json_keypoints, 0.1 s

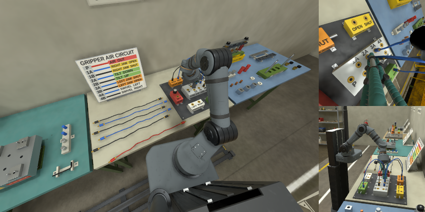R 601 -296 103, 30 -57 -77, 35 -68 64, 11. Base. Head -13 55. Camera 10 154 710, 56 -13 -82, -22 -98 0
{"arm": {"points": [564.9, -228.0, 194.9, 595.1, -285.5, 92.7, 606.1, -306.8, 112.8]}, "base": [0.0, 0.0, 0.000], "head": [-0.221, 0.961]}

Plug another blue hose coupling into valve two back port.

{"arm": {"points": [564.9, -228.1, 189.5, 596.1, -289.1, 90.5, 603.3, -302.8, 103.2]}, "base": [0.0, 0.2, 0.000]}
